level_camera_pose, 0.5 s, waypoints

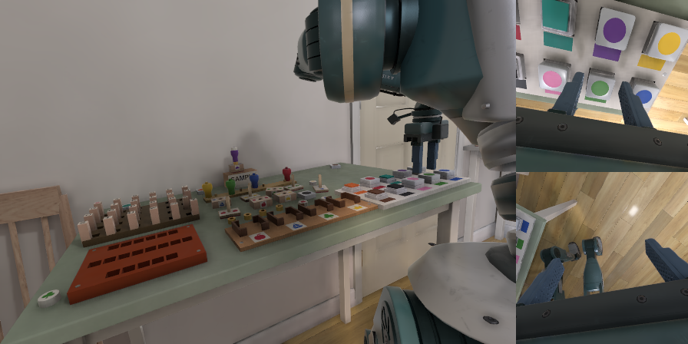R 718 -25 521, 0 100 0, 93 0 -36, 110. L 439 160 646, 0 100 1, 92 0 40, 48. Base. Camera 211, -2 20 98, 100 10 0
R679494380500600500593500464110 L610540411500600501592500540048 B500500500

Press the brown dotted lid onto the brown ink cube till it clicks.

L591538455500599510599498516048
